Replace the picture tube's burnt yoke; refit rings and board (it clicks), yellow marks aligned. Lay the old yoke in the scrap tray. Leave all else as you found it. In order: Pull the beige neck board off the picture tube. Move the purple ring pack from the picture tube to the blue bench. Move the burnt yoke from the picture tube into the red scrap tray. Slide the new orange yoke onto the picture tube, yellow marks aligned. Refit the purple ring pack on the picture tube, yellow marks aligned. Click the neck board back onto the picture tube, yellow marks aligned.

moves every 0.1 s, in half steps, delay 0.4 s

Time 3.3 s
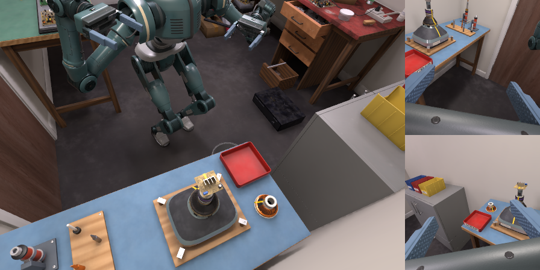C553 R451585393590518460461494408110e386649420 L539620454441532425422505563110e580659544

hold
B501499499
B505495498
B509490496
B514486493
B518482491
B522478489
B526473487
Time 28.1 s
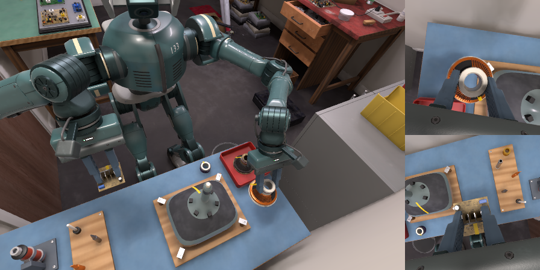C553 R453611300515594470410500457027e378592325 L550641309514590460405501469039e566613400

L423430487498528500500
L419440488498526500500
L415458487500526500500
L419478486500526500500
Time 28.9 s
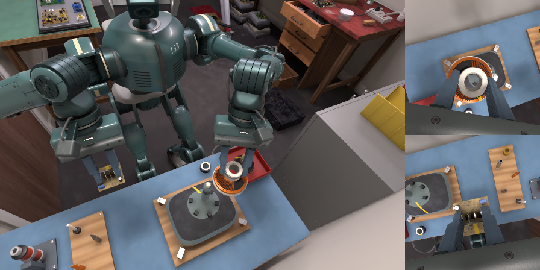C553 R453611300515594470410500457027e378592325 L519611304497591458400501509039e549596388

L500500500
hold
L500502500
L500516502500500502500
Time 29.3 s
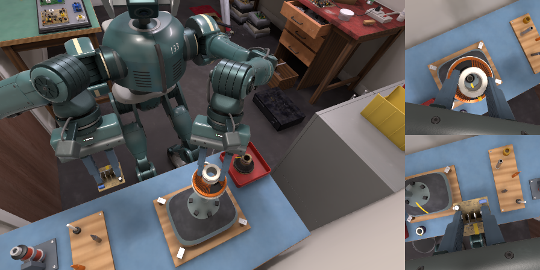C553 R453611300515594470410500457027e378592325 L508612302492591459402501522039e544596385

L500532502
L502540500
L502540500
L500548500
L498558500
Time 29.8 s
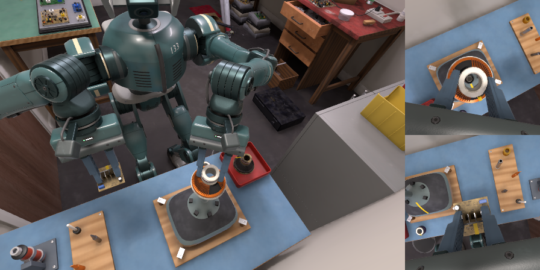C553 R453611300515594470410500457027e378592325 L508613302491590458402500522039e545597385

L500566500
L502566500
L500564500
L500562500
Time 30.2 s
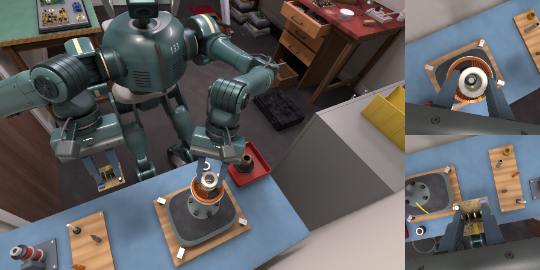C553 R453611300515594470410500457027e378592325 L508623302491590458402500522039e548603385

L500550500
L502538500
L500524502
L500514500
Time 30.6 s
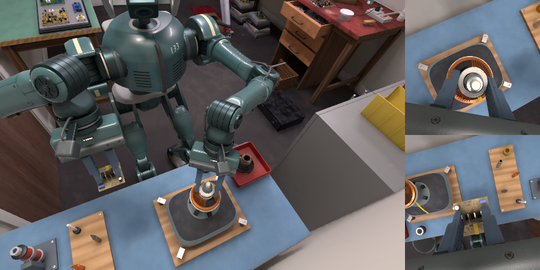C553 R453611300515594470410500457027e378592325 L508638302491590458402500522039e551611386

L500506500
hold
hold
L500504500500500500527
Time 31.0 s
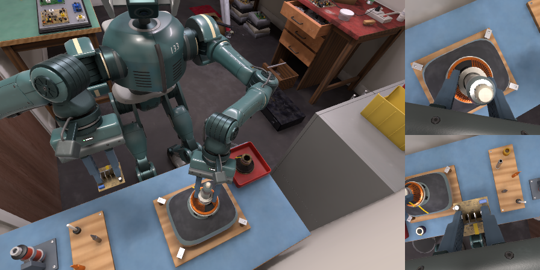C553 R453611300515594470410500457027e378592325 L508647302491590458402500522039e552616387

L500502500
L500500500
L500494500
L502482507
L504470516
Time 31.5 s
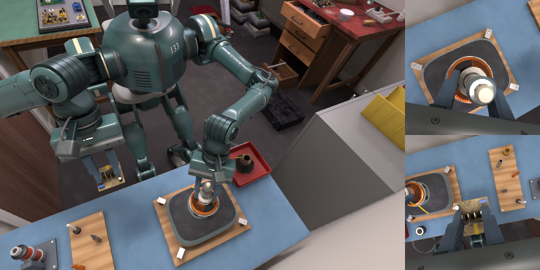C553 R453611300515594470410500457027e378592325 L508647302491590458402500522040e552616387

L506476526500498500500
L503492536502494500500
L504518550502492499500
L504542565504490499500
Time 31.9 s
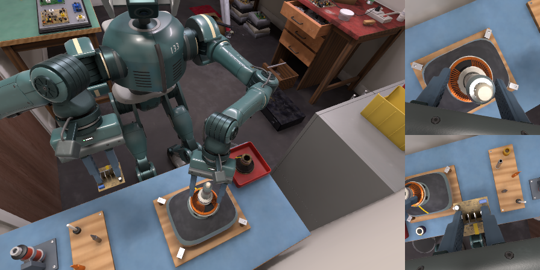C553 R453611300515594470410500457027e378592325 L508646303491590458402500522066e553615387

L506558574504488499500
L506566576504488499500
L504568573504488501500
L503570571504488501500
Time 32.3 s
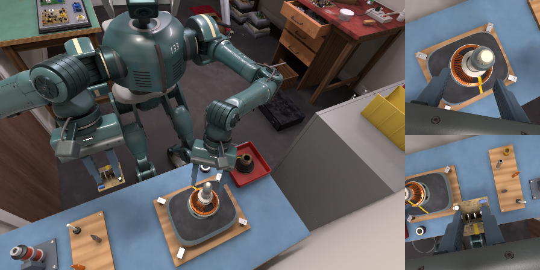C553 R453611300515594470410500457027e378592325 L509644311493591458402501518066e557615391

L503572569504490499500
L504570567504490499500
L504570567504488499500
L504568565504488501500
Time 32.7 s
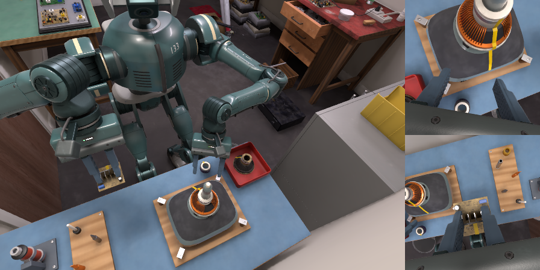C553 R453611300515594470410500457027e378592325 L510658327496592460400500509066e566622400

L501552552502490500500
L501534535502492500500
L502518517
L501506504
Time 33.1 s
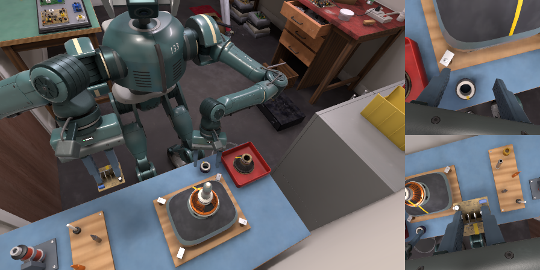C553 R453611300515594470410500457027e378592325 L511673342500593462400501501066e570630408

hold
hold
L500518492
L501536486
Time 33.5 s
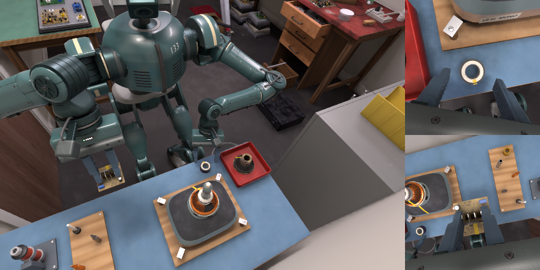C553 R453611300515594470410500457027e378592325 L511681350502593464400500495066e572635413

L501540486
L499532487
L500518494
Le499494496
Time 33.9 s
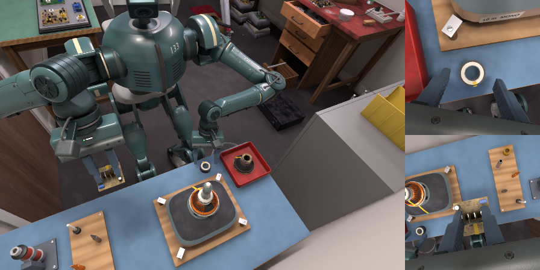C553 R453611300515594470410500457027e378592325 L511684349502593464400500495066e572636413

L500500500
hold
L500500500500500500460
L500502498500500500460
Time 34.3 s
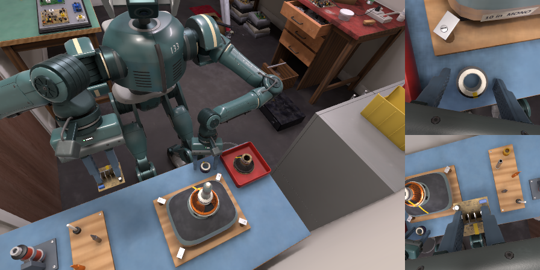C553 R453611300515594470410500457027e378592325 L511690347502593464400500495066e571639413

L502502499500500500460
L500502500500500500460
L500500500500500500460
L500500500500500500490
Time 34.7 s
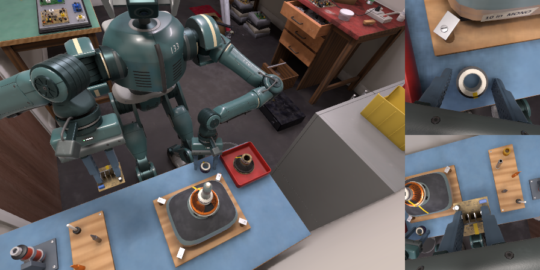C553 R453611300515594470410500457027e378592325 L511690347502593464400500495057e571639412

L500496500500500500490
L500476500500500500490
L500450498
L500424494
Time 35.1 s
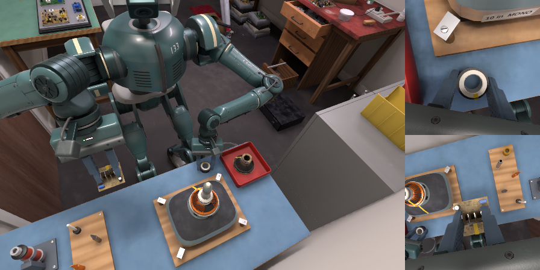C553 R453611300515594470410500457027e378592325 L512690347502593464400500495041e571639413

L499404487
L499398481500502498500e497442472
L498400475e491440469
L496400466
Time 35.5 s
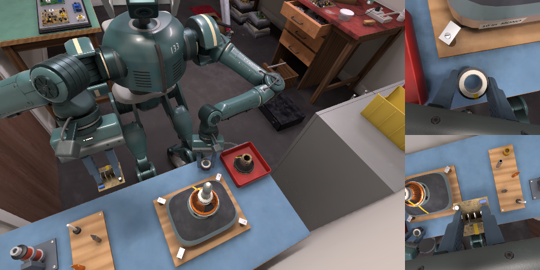C553 R453611300515594470410500457027e378592325 L512683347502593464400500495041e571636412

L498404460
L497408454500502500500
L497410448
L494412441
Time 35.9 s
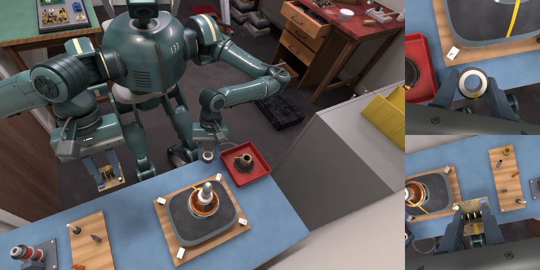C553 R453611300515594470410500457027e378592325 L511660342502593464400501496041e570625406

L493416436
L495422431500502500500
L494430424
L494442418
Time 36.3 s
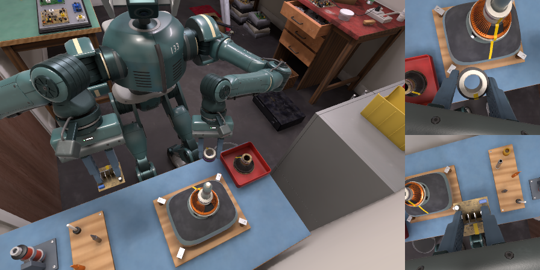C553 R453611300515594470410500457027e378592325 L510640331502593464400501497041e565614398

L494458418
L496482433
L498502452498502500500
L500508475
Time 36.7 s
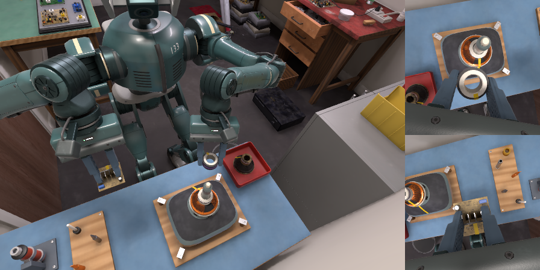C553 R453611300515594470410500457027e378592325 L509624315501594465400501498041e554603390

hold
hold
hold
hold
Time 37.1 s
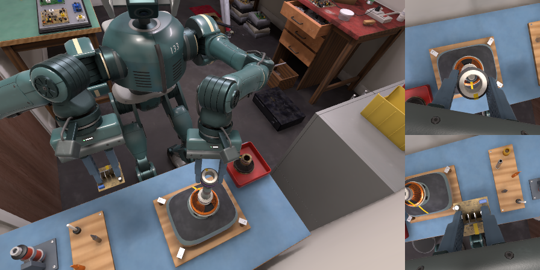C553 R453611300515594470410500457027e378592325 L508621303501594465400501499041e542598383

hold
L500516498
L501532496
L500540498
L500542500498500501500
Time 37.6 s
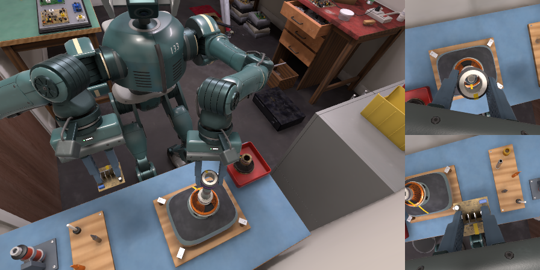C553 R453611300515594470410500457027e378592325 L508621303501593464400501499041e542598383

L500552500
L500562500
L500554500
L500540500
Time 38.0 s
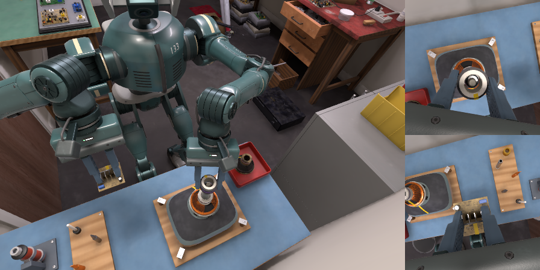C553 R453611300515594470410500457027e378592325 L508628302501593464400501499041e543601383

L500526500
L500518500
hold
hold
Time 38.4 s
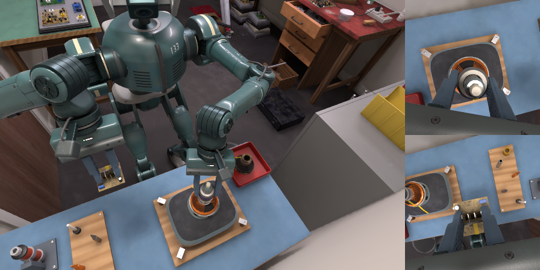C553 R453611300515594470410500457027e378592325 L508639302501593463400500499041e546608383

L500502500502500499524
L500500498
L500500498500500500500
L500496502
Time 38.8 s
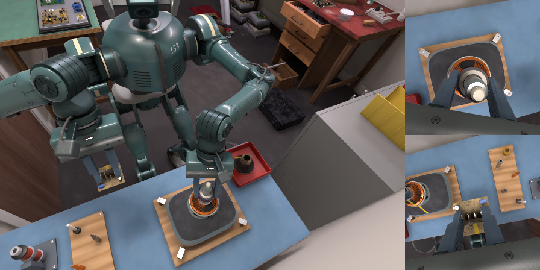C553 R453611300515594470410500457027e378592325 L508642302501593463400500499041e547610384

L500478508
R504500501 L501456519500498500500
R524502502 L510442533500494500500
R549506502 L525440549500490500500
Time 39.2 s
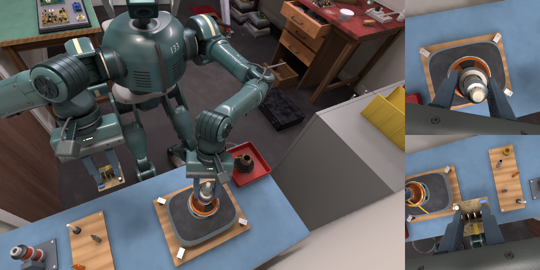C553 R453611300515594470410500457027e378592325 L508642302501593464400501499044e547610383

R575508504 L544448563500486500500
R594510505 L556462572500486500500
R602512505e585480488 L563474576500486500500
R601512507 L567480577500484500500
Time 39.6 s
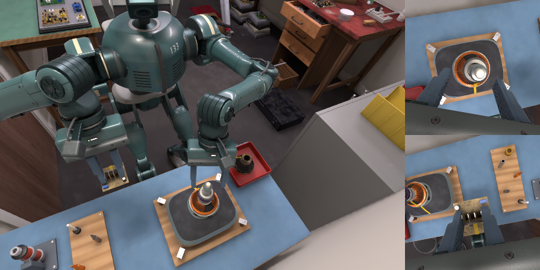C553 R457611300515594470410500457027e380592324 L510632308502593463400501495065e549606385

R603510507 L569482577500484500500e557494568
R601512507 L568484575500486500500e551482575
R600512504 L566482574500484498500
R596512505 L560478573500484500500e537482573
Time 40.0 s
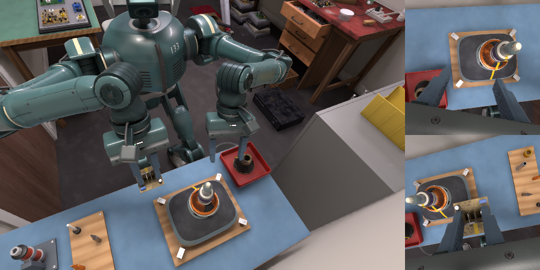C553 R477613301514594470410500457027e396589321 L522624323506593463401500485065e561603395

R577510505 L548480557500486500500e527478565
R553506503 L532484539500490500500e514480543
R523502500 L514490518e506492518
R506500500
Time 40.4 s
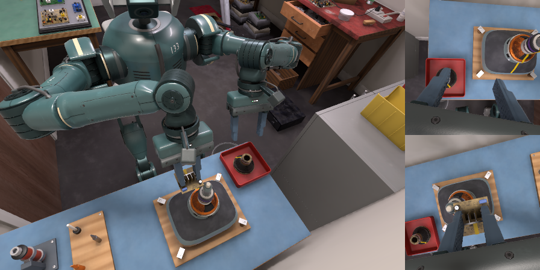C553 R499616302514594470410500457027e417587322 L537620339511592463404501473065e572600411

L500500500
hold
hold
R500506500
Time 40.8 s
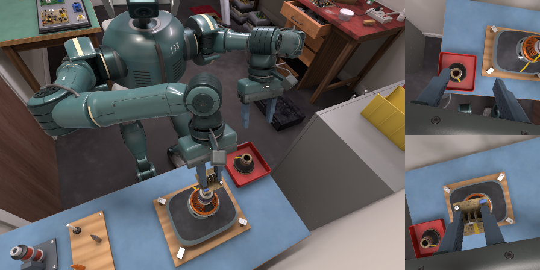C553 R509617303515594470410500457027e428586324 L543617346513592464406500467065e577597421

R500512500
R500516500
R498518500
R498520500
R500520498
R502520499
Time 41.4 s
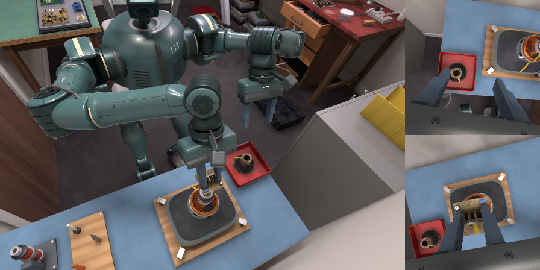C553 R509619303515594470410500457027e428587324 L543617346513592464405500467065e577597421

R503528497
R503534495
R503536495
R503536495
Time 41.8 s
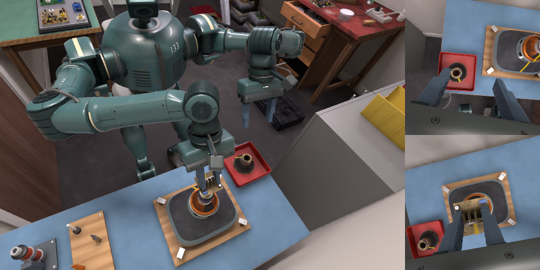C553 R508622303515594469410500457027e427589323 L543617347513592464405500467065e577597421

hold
hold
R503522497
R500508498
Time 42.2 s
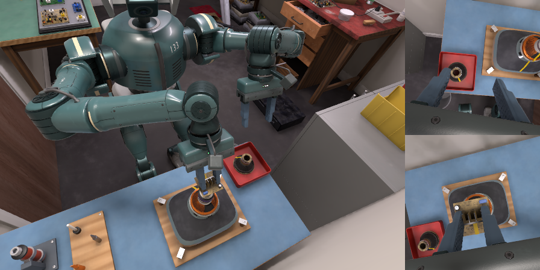C553 R508622303516594469410500457027e427589323 L542617347513592464405500467065e577597421

R500500500
R500496500
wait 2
R500494500500500500540
R500494500500500500540
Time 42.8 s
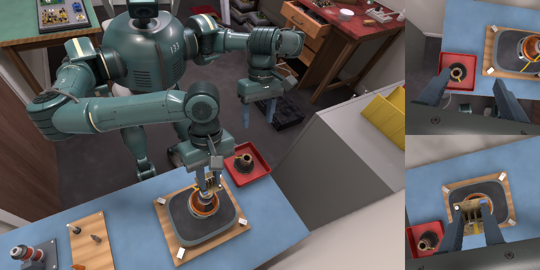C553 R508622303515594469410500457027e427589323 L543617346513592464405500467065e577597421

R500494500502500500540
R500496502501500502540
R496478507500500502539
R485456517500498500500
R463440524499494498500
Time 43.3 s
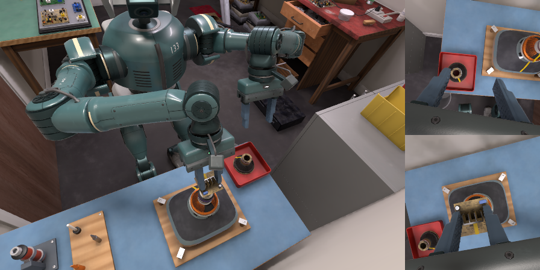C553 R508621303515594469410500457037e427588323 L543617346513592464405500467065e577597421

R439438528498490500500
R420448531498488500500
R409464535498488500500
R402478537498488500500e406496497
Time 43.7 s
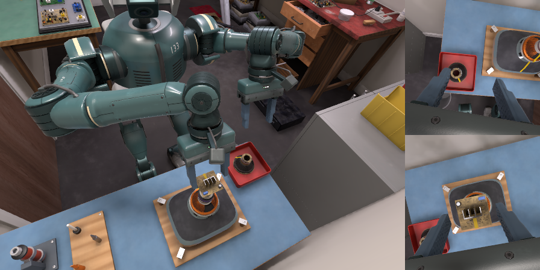C553 R507616304515594470410500456073e427586324 L543617346513592464405500467065e577597421

R404486538500488500500e401488508
R424494531500490500500e419492511
R447500522500492500500e445502507
R474502512500494500500
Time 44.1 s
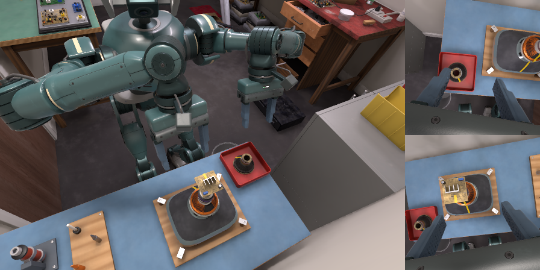C553 R491605311518593469414500449085e412582323 L543617346513592464405500467065e577597421

hold
R500500500
hold
hold
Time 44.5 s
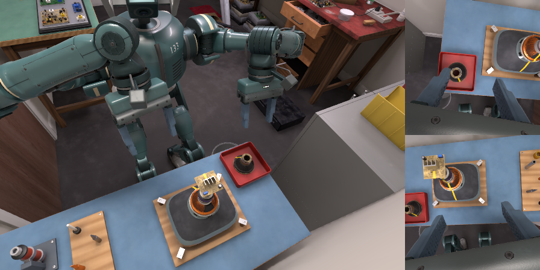C553 R474603318521593470418500442085e394581325 L543617346513592464405500467065e577597421

hold
hold
hold
hold
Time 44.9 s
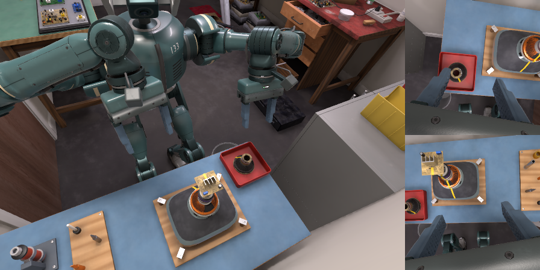C553 R473603318522593470419500441085e393581325 L543617346513592464405500467065e577597421

hold
hold
hold
hold
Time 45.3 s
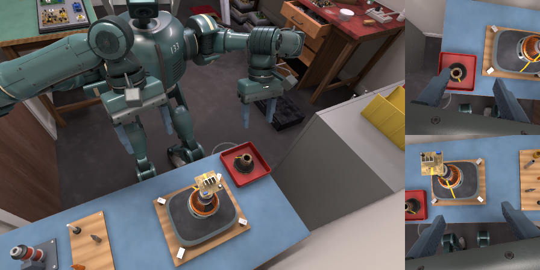C553 R473603318522593470419500442085e393581325 L543617346513592464405500467065e577597421

hold
hold
hold
hold
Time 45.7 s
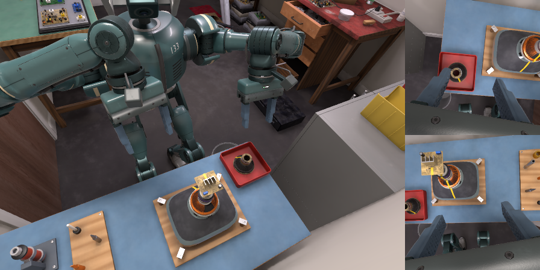C553 R473603318522593470419500442085e393581325 L543617346513592464405500467065e577597421

done
